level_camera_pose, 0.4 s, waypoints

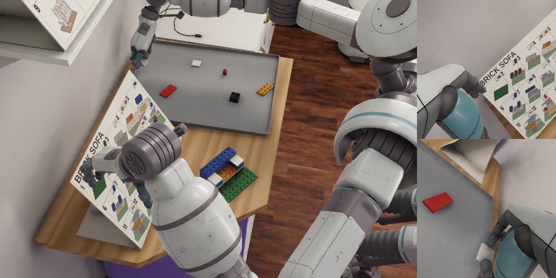R -243 1135 1383, -20 98 8, -40 -1 -92, 13, tips 24 34 134, 26 79 136, 9 55 80. L -189 880 630, 0 100 0, 87 0 -49, 119, tips 21 14 152, 30 -130 154, 6 -130 154. Base. Camera 1183, 0 75 66, 100 -1 0
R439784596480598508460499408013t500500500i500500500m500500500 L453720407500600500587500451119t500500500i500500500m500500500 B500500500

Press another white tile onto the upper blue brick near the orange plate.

R459779568480597515423494436000t500505498i501494497
